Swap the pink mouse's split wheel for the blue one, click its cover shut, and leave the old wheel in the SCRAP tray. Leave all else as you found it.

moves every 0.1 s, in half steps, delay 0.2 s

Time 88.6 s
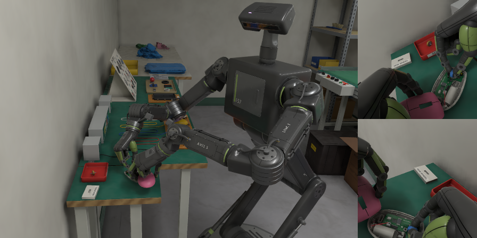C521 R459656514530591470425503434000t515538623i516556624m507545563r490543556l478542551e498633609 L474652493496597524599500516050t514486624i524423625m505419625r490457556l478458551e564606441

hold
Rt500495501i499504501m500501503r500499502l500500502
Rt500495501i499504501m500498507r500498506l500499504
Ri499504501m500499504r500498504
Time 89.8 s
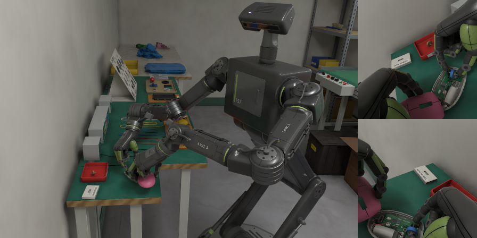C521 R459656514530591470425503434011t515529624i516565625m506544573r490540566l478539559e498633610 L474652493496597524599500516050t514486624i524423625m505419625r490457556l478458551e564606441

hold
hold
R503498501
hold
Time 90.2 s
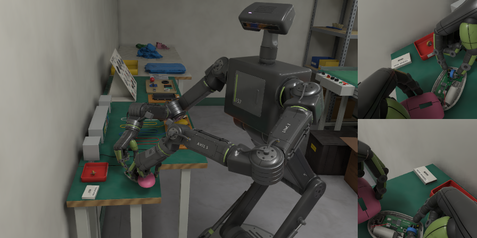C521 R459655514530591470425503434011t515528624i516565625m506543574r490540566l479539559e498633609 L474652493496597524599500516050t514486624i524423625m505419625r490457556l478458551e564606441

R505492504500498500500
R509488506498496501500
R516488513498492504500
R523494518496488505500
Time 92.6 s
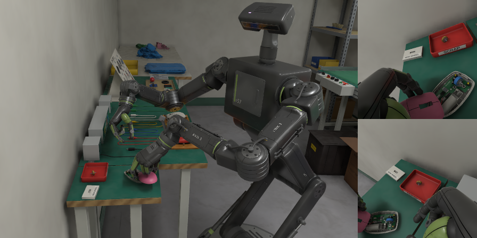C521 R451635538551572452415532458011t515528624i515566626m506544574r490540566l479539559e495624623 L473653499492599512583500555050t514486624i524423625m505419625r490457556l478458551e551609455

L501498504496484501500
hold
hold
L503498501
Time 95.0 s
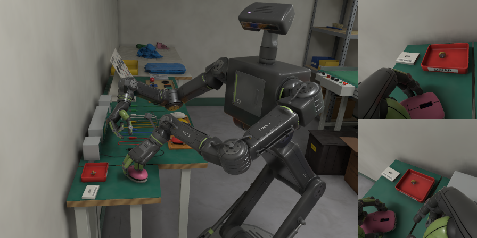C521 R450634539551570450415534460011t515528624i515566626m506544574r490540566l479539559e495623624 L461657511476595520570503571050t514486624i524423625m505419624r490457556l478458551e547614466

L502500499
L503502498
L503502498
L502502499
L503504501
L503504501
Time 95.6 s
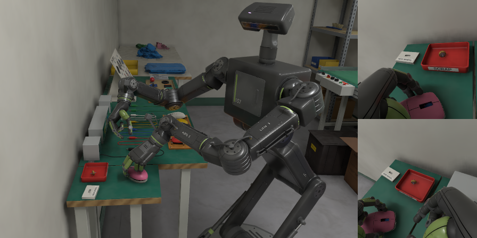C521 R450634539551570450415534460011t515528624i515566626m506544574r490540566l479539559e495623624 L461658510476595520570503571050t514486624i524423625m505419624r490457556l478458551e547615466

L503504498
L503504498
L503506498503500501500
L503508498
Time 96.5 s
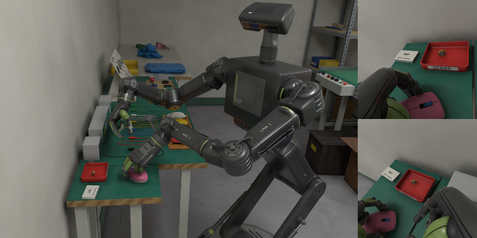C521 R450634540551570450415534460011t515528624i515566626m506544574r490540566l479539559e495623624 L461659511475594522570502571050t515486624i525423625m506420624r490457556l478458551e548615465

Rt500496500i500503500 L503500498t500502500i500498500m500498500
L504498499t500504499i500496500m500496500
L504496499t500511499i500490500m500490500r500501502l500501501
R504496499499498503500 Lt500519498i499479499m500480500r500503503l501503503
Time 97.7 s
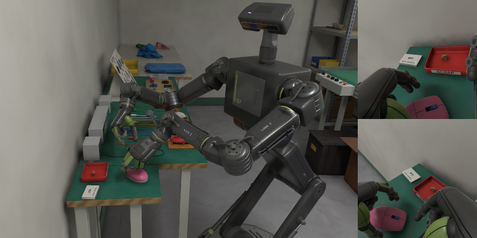C521 R457638529545583466429510431017t515524624i515569626m506544574r490540566l479539559e495626618 L464650509475595521570502571082t515502625i524405625m506405625r490460566l479461559e548612462

R535526452496456537500 L566428459
R534530454498456536500 L563432461
R535534459498460533500 L549448469
R531532464498466528500 L532464480
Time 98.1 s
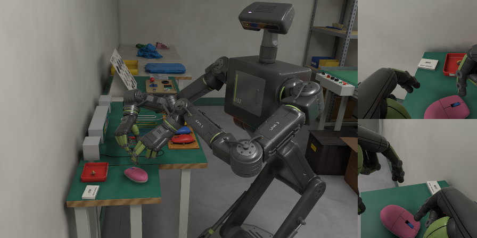C521 R463644520531592477456493411017t515524624i515569626m506544574r490540566l479539559e495628613 L477635500475594521570503571081t515501624i524405625m506405625r490460566l479461559e554607450

R522528475498476518500 L518482490
R513518486498488508500
R508510494
hold
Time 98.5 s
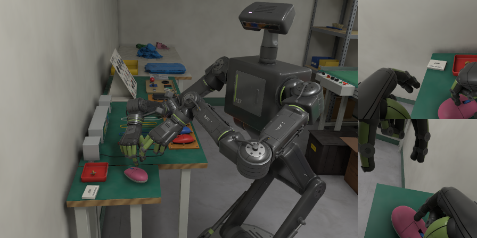C521 R467650514521596481474487404017t515524624i515569626m506544574r490540566l479539559e496630610 L481630498475594521570502571081t515501624i524405625m506405625r490460566l479461559e556605447

hold
hold
R497502499499502503500
R496506498
R499512498
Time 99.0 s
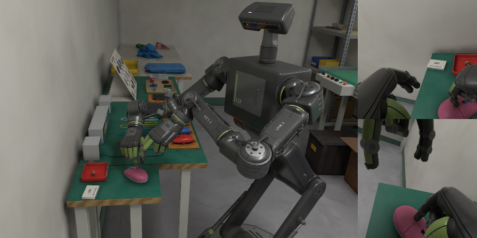C521 R467651514520596480474486405017t515524624i515569626m506544574r490540566l479539559e496631610 L481630498475595521570502571081t515501624i524405625m506405625r490460566l479461559e556605447

R503514501
R504516502
R506522505
R506530505
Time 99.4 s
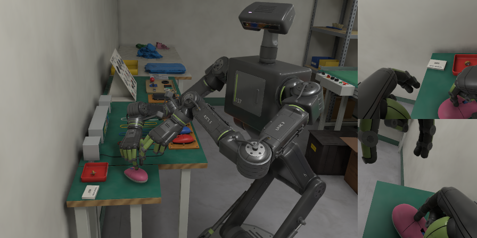C521 R467653513519596479474484405017t515524624i515569625m506544574r490540566l479539559e497632610 L481630498475595521570502571081t515501624i524405625m506405625r490460566l479461559e556605447

R507538507
R509540506
R509542506
hold
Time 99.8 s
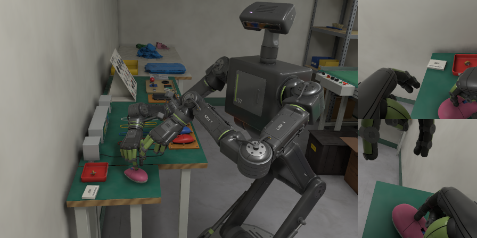C521 R467654514518595476473481405018t515524624i515570625m506544574r490540566l479539559e498633611 L481630498475595521570502571081t515501624i524405625m506405625r490460566l479461559e556605447

R508540504
R507530503
R506518501
R503506498i499498501
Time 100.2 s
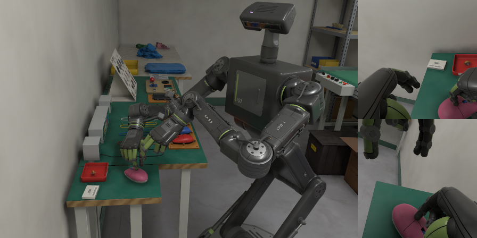C521 R467654514518595476473481406018t515524624i515571625m506544574r490540566l479539559e498633611 L481630498475595521570502571081t515501624i524405625m506405625r490460566l479461559e556605447

R499494498506498498500
R488490511496486501500
R474490525481472504500
R467502533473464504500i500500499
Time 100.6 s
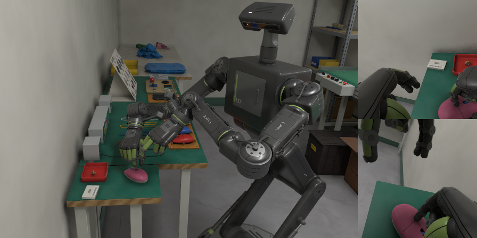C521 R465653514520595477477482404017t515524624i515569626m506543574r490540566l479539559e497631610 L480630497476595521570502571081t515501624i524405625m506405625r490460566l479461559e556605447

R468516532472466502500
R481518518482480503500
R496514505492492503500
R504510499
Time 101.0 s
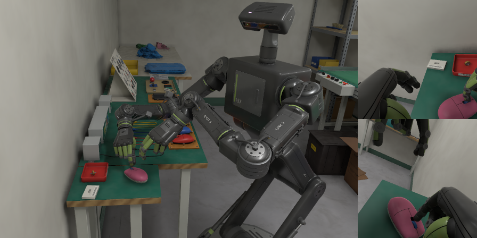C521 R459655520524591465498465406017t515524624i515569625m506544574r490540566l479539559e497632611 L480630498476595521570502571081t515501624i524405625m506405625r490460566l479461559e556605447

R506510501
R504512502
R504516502
R506516501
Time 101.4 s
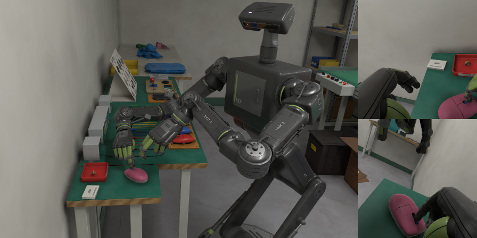C521 R459657520524590464500463407018t515524624i515570625m506544574r490540566l479539559e498632611 L481630498475595521570502571081t515501624i524405625m506405625r490460566l479461559e556605447

hold
R503506498
R502498496
R501488497i500497500
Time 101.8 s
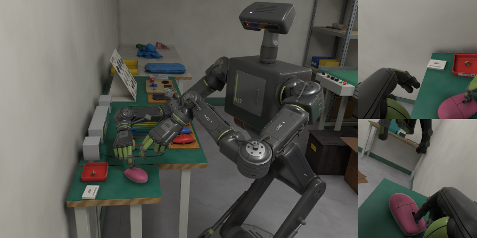C521 R459657520524590463500462407018t515524624i515571625m506544574r490540566l479539559e498632611 L481630498475595521570502571081t515501624i524405625m506405625r490460566l479461559e556605447

R499478503503502501500t500493500i500506501
R497456517504508502500t500489500i500511500
R493436532506514505500
R491420550510524510500
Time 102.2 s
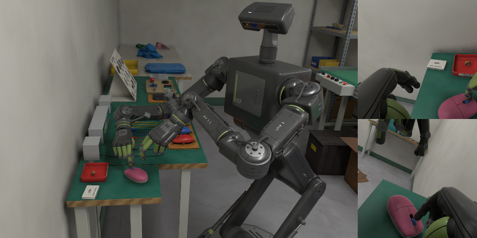C521 R458652521523591465498465407026t515518624i515575626m506543574r490540566l479539559e497631613 L480630498476595521570502571081t515501624i524405625m506405625r490460566l479461559e556605447

R490418563511530512500
R493434553510526510500
R496454537507518507500
R499476516504510502500
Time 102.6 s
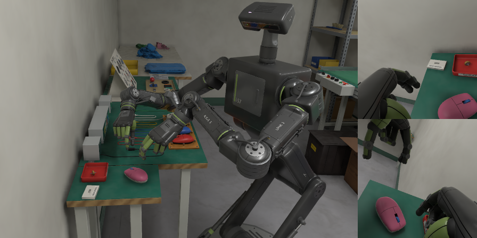C521 R455637533509595469482471406034t515513624i515580625m506544574r490540566l479539559e497624626 L481630498475595521570502571081t515501624i524405625m506405625r490460566l479461559e556605447

R501492504
hold
hold
hold
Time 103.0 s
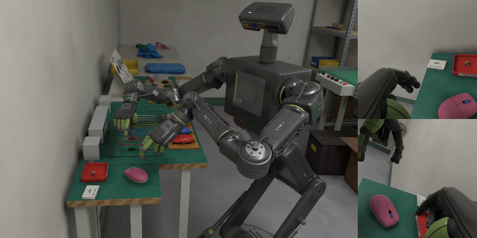C521 R455634535507595470478472406034t515513624i515580625m506544574r490540566l479539559e497622628 L481630498476595521570502571081t515501624i524405625m506405625r490460566l479461559e556605447

hold
hold
hold
hold
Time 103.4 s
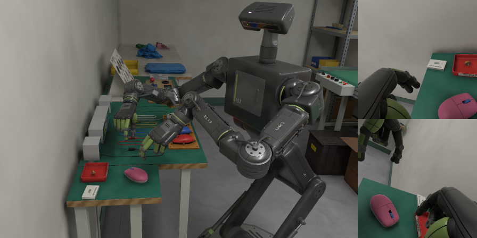C521 R455634535507595470478472406034t515513624i515580625m506544574r490540566l479539559e497622628 L481630498476595521570502571081t515501624i524405625m506405625r490460566l479461559e556605447

hold
hold
hold
hold
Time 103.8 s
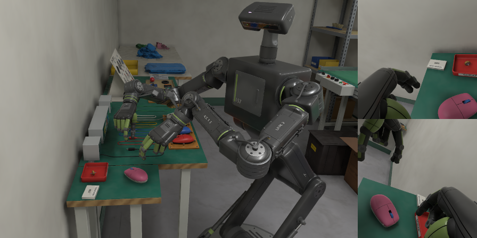C521 R455635535507595470479472406034t515513624i515580625m506544574r490540566l479539559e497622628 L481630498476595521570502571081t515501624i524405625m506405625r490460566l479461559e556605447

done
